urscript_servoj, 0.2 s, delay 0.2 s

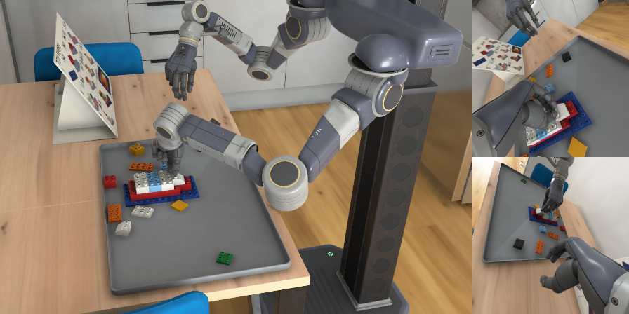R joints 70 49 -51 104 77 -101 -39, 420 -289 142, 0 0 -100, 57 82 0, 36, tips 15 21 124, 23 73 126, 6 72 126, -10 40 66, -21 39 60. L joints 25 66 -75 75 89 -71 -48, 502 6 69, 0 0 -100, 0 100 0, 0, tips 15 -41 123, 23 -56 124, 6 -55 124, -10 -40 66, -21 -39 59. Torso joints 499. Base. Camera 664 1242 907, -21 -81 -54, -97 24 2
servoj([1.2272, 0.8605, -0.8974, 1.8174, 1.3478, -1.7666, -0.6752]) # right
rq_move(158) # right
set_thumb([0.015, 0.021, 0.124]) # right
set_index([0.023, 0.073, 0.126]) # right
set_middle([0.006, 0.072, 0.126]) # right
set_ring([-0.010, 0.040, 0.066]) # right
set_little([-0.021, 0.039, 0.060]) # right
servoj([0.4353, 1.1432, -1.3024, 1.3095, 1.5497, -1.2435, -0.8338]) # left
rq_move(255) # left
set_thumb([0.015, -0.041, 0.123]) # left
set_index([0.023, -0.056, 0.124]) # left
set_middle([0.006, -0.055, 0.124]) # left
set_ring([-0.010, -0.040, 0.066]) # left
set_little([-0.021, -0.039, 0.059]) # left
set_torso([0.499])
set_base([0.000, 0.000, 0.0000])

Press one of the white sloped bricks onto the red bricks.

servoj([1.2218, 0.8632, -0.8982, 1.8094, 1.3463, -1.7639, -0.6763]) # right
set_ring([-0.010, 0.040, 0.065]) # right
servoj([0.4329, 1.1162, -1.3299, 1.2799, 1.5434, -1.2100, -0.8706]) # left
set_thumb([0.016, -0.047, 0.120]) # left
set_index([0.022, -0.054, 0.124]) # left
set_middle([0.006, -0.052, 0.123]) # left
set_ring([-0.010, -0.040, 0.061]) # left
set_little([-0.020, -0.040, 0.055]) # left
